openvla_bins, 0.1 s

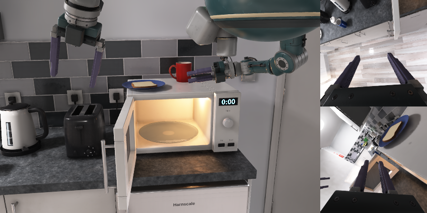R 124 -119 1158, -98 16 12, 19 65 73, 28. L -200 -71 660, -28 77 57, 96 28 8, 80. Camera 1479, -1 -96 -27

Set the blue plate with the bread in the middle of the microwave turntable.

123 131 129 120 138 134 77 128 128 128 128 128 128 255
